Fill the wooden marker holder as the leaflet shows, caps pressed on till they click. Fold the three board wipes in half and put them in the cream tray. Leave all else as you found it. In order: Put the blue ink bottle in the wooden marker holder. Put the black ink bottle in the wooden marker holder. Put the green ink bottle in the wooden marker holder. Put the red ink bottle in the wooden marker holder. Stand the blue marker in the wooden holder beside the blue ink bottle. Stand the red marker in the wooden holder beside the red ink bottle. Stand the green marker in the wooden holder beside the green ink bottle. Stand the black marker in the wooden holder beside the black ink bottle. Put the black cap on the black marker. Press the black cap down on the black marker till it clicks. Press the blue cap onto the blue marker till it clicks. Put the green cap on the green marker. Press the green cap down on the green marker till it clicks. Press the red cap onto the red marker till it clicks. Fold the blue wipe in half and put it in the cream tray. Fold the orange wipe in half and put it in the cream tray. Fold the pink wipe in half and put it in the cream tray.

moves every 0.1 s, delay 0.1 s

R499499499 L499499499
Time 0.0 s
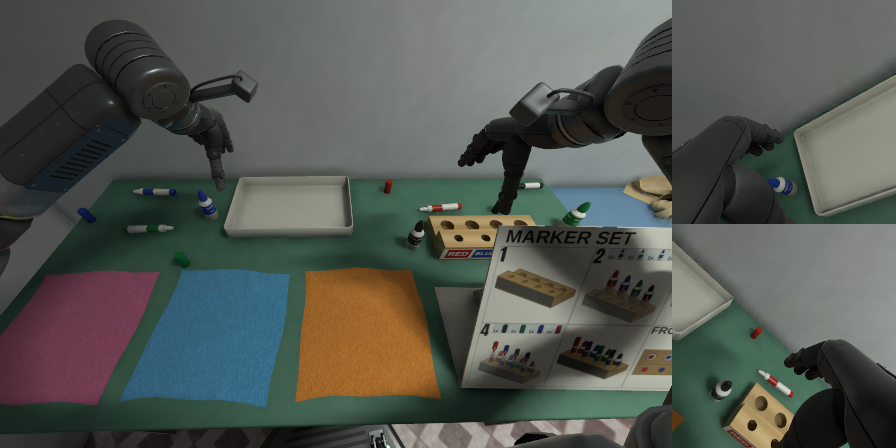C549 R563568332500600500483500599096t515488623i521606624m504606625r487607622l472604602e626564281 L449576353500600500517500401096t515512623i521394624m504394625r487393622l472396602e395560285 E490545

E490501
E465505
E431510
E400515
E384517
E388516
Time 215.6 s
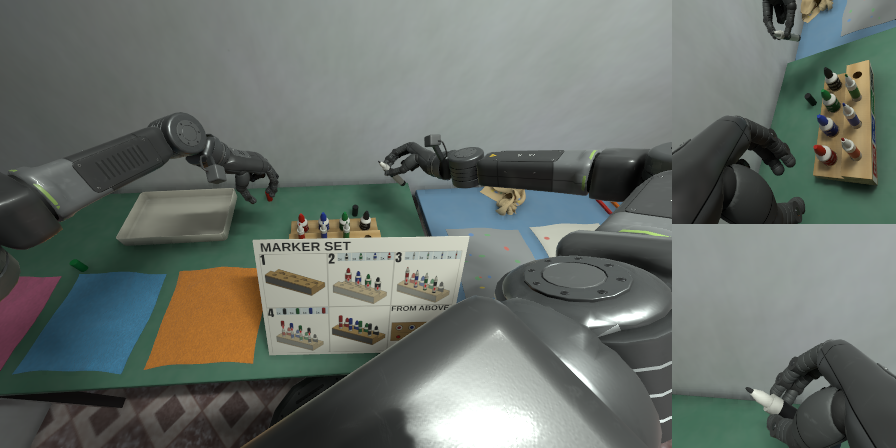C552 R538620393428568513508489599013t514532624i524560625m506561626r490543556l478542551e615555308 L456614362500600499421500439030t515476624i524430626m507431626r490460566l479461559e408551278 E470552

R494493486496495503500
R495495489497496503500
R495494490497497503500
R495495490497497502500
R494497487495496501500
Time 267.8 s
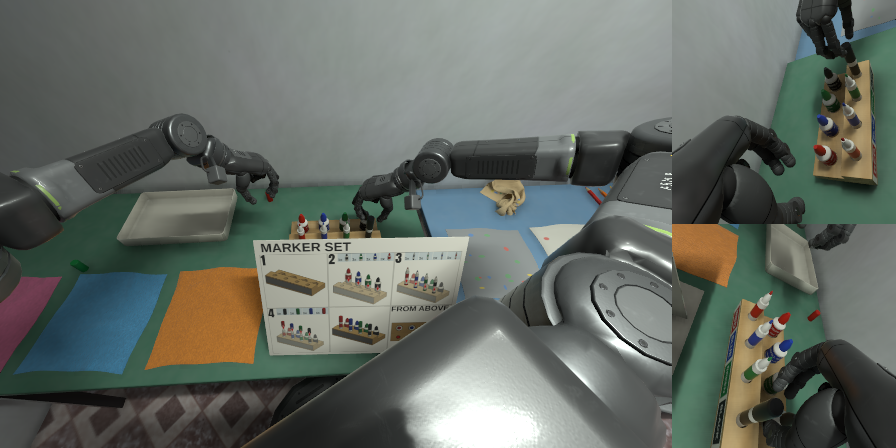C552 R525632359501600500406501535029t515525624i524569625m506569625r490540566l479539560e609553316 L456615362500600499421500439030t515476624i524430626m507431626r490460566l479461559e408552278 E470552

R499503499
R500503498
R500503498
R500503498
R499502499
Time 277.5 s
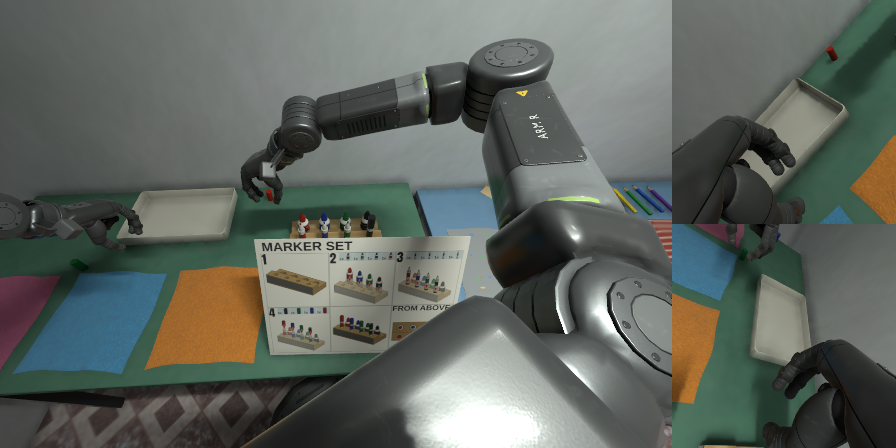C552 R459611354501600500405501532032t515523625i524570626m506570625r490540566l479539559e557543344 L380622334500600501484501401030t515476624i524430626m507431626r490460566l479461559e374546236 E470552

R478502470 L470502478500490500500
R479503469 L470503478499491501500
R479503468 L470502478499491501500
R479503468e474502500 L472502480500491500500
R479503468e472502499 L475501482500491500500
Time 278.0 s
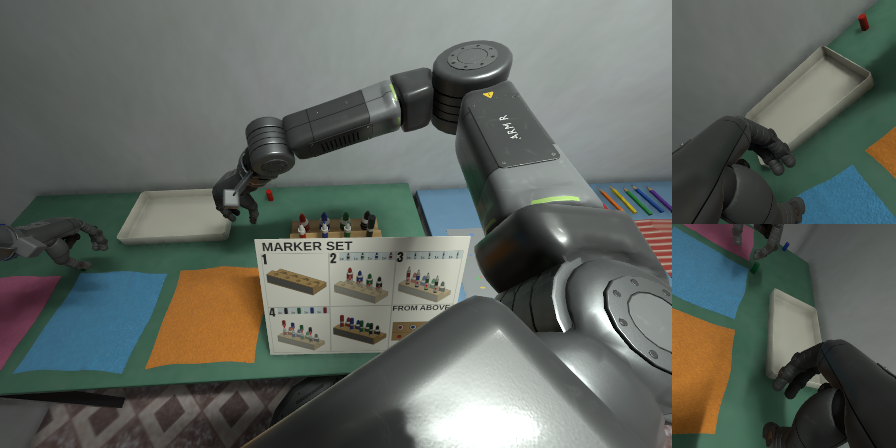C552 R447613340500600500405500532032t515523625i524570626m506570625r490540566l479539559e545544345 L364624323500600500500500400030t515476624i524430626m507431626r490460566l479461559e371546226 E470552

R480502471e473501498 L482500487500493500500
R483502474e477502498 L489499492
R488501481e483502498 L496500496500498500500
R493500487 L499498498
R498501494 L502499499
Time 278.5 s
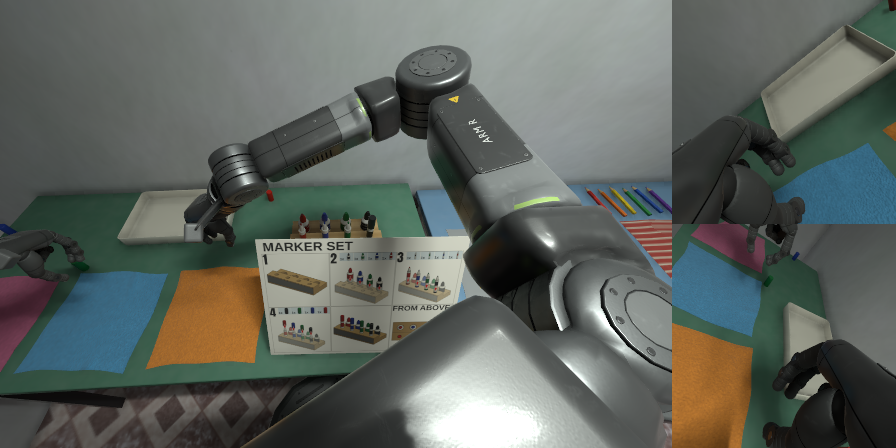C552 R439614328500600500405500532032t515523625i524570626m506570625r490540566l479539559e535545344 L357625319500600501508501400030t515476624i524430626m507431626r490460566l479461559e371546224 E470552

hold
R501499499
hold
hold
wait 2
R503499500 L503499501
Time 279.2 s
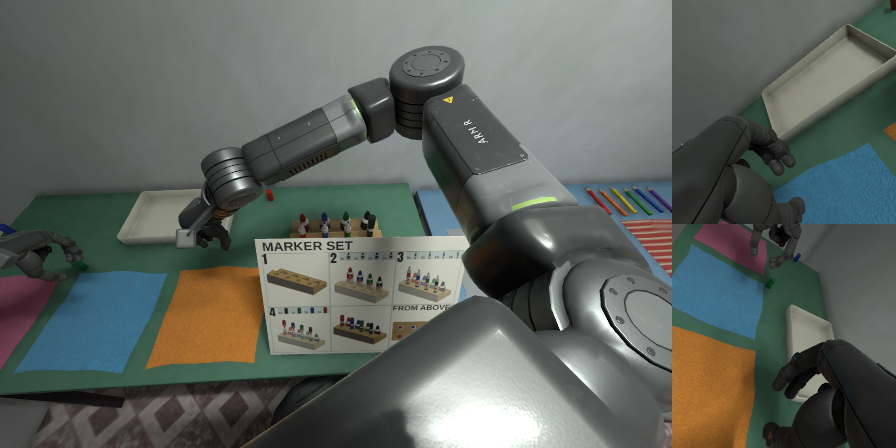C552 R438614327500600500405500532032t515523625i524570626m506570625r490540566l479539559e534545344 L357625319500600501508501400030t515476624i524430626m507431626r490460566l479461559e371546223 E470552

hold
hold
R502500500
hold
L502498499
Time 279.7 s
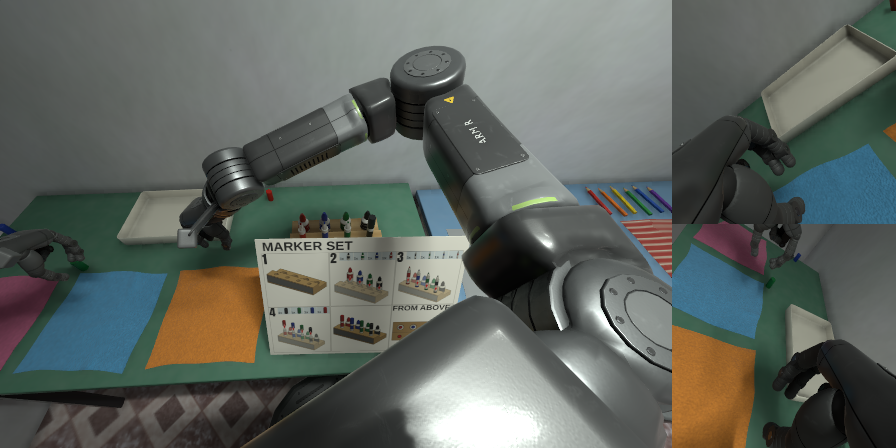C552 R438615327500600500405500532032t515523625i524570626m506570625r490540566l479539559e535545344 L358625319500600501508500400030t515476624i524430626m507431626r490460566l479461559e371546224 E470552

hold
B501503499
B502508497
B504515494
B506520492
B507525490
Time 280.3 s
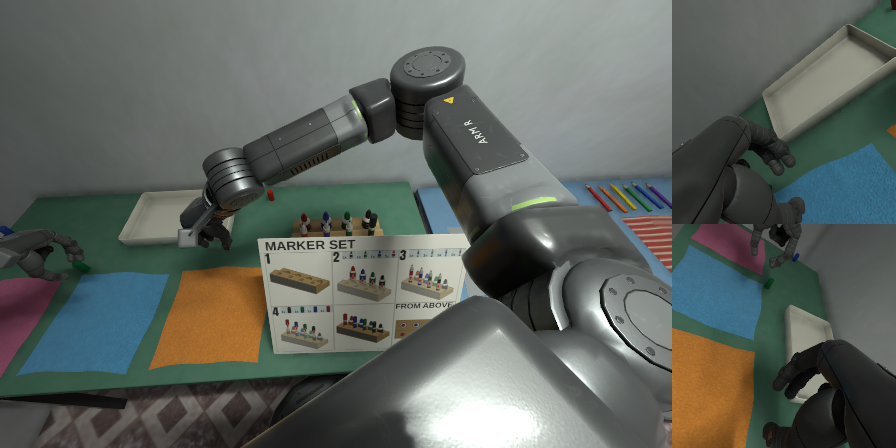C552 R438615327500600500405500532032t515523625i524570626m506570625r490540566l479539559e533545344 L357624319500600501508500400030t515476624i524430626m507431626r490460566l479461559e369546224 E470552

B508529489
B510535486
B511539485
B512543483
B513547481
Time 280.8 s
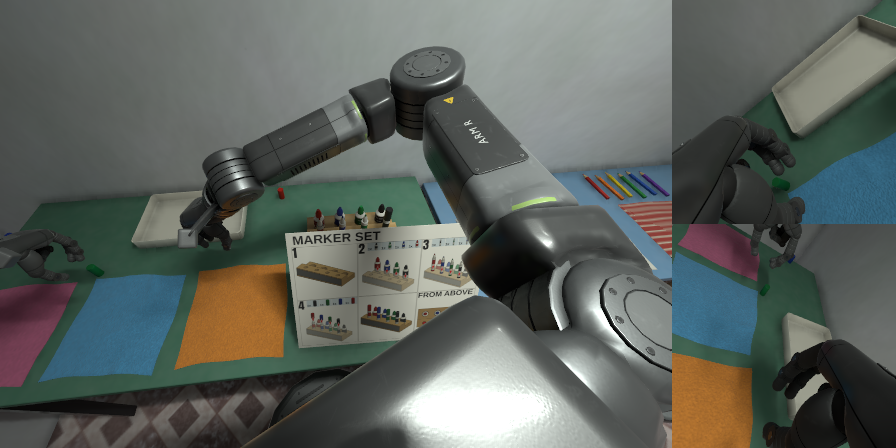C552 R438615327500600500405500532032t515523625i524570626m506570625r490540566l479539559e534545344 L357624319500600500508500400030t515476624i524430626m507431626r490460566l479461559e370546224 E470552

B515550480
B516554479
B517557478
B517560476
B518561475
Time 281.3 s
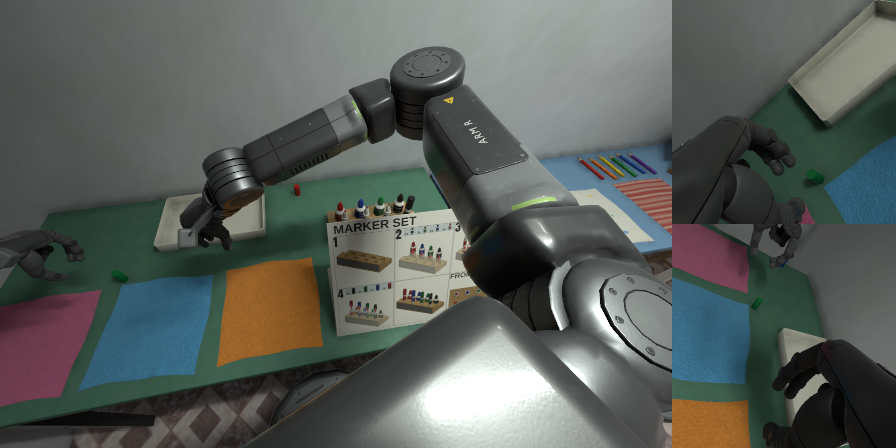C552 R438615327500600500405500532032t515523625i524570626m506570625r490540566l479539559e534545344 L358625319500600500508500400030t515476624i524430626m507431626r490460566l479461559e370546224 E470552

B519563475
B519565474
B519564474
B519566474
B519565475
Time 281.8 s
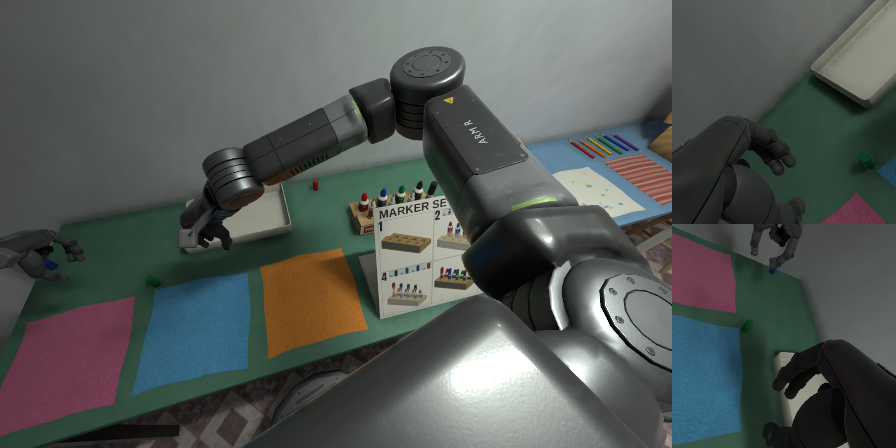C552 R438615327500600500405500532032t515523625i524570626m506570625r490540566l479539559e534545344 L358625319500600501508501400030t515476624i524430626m507431626r490460566l479461559e370546224 E470552

B519565475
B519563474
B518562475
B518560476
B517557478
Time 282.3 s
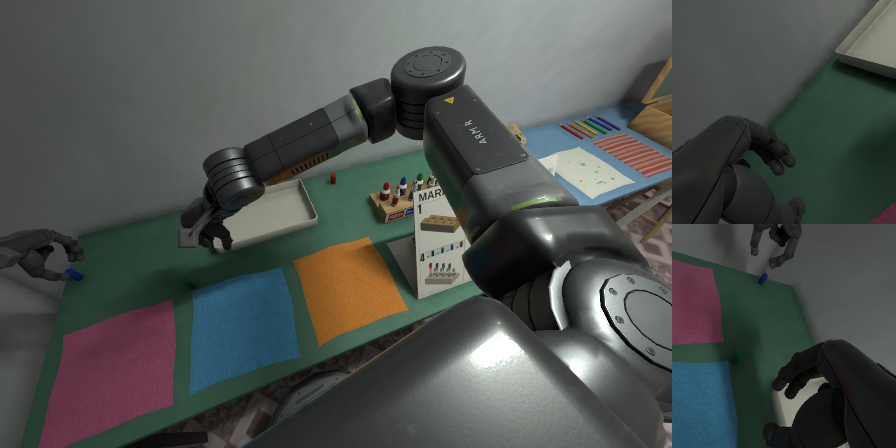C552 R439615328500600500405500532032t515523625i524570626m506570625r490540566l479539559e535545344 L358625319500600501508501400030t515476624i524430626m507431626r490460566l479461559e371546224 E470552

B516554478
B514551479
B513548481
B513544483
B512540484
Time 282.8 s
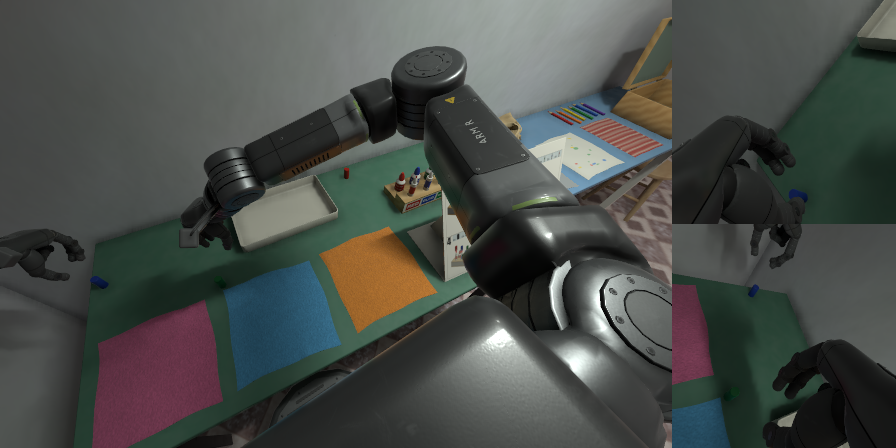C552 R439615328500600500405500532032t515523625i524570626m506570625r490540566l479539559e535545344 L358625319500600501508501400030t515476624i524430626m507431626r490460566l479461559e371546224 E470552

B510536486
B508530488
B507525490
B506520492
B504515494
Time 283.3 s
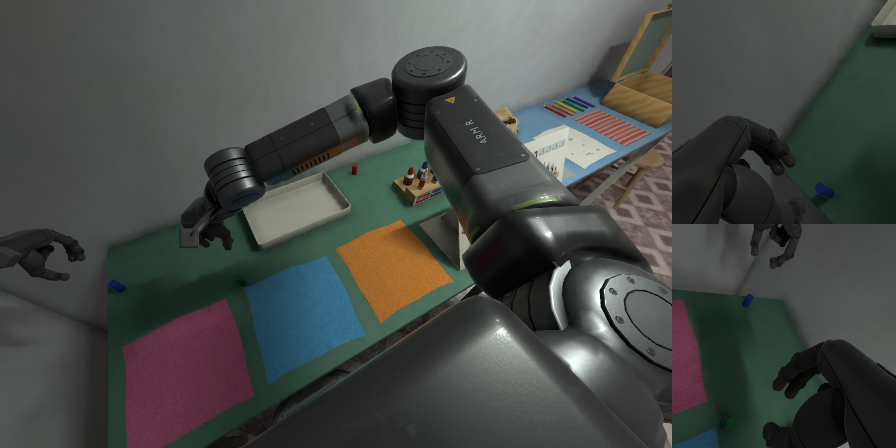C552 R439615328500600500405500532032t515523625i524570626m506570625r490540566l479539559e536545344 L358625319500600501508501400030t515476624i524430626m507431626r490460566l479461559e371546224 E470552

B503510496
hold
hold
hold
hold
